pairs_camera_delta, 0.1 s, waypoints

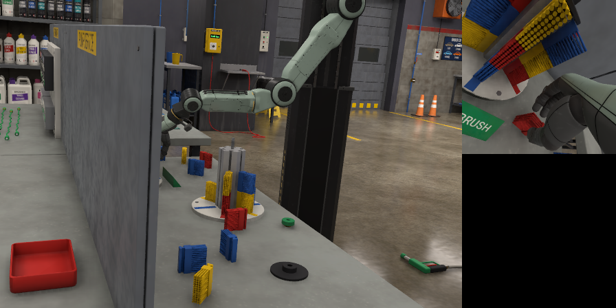R -290 5 1844, -12 83 54, -98 -4 -17, 32, tips 19 31 149, 31 82 150, 8 82 150, -13 49 79. Base. Camera 510, 7 -97 -23

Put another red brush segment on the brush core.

position x=-1 y=+8 z=+2 rotation rx=+0.0 ry=-0.1 rz=+0.1 grip=-7 thumb thumb_x=+0 thumb_y=+5 thumb_z=+0 index index_x=+0 index_y=-4 index_z=+0 middle middle_x=+0 middle_y=-6 middle_z=+0 ring ring_x=+0 ring_y=+0 ring_z=+0 | base forward=+0 left=+0 turn_left=+0.0
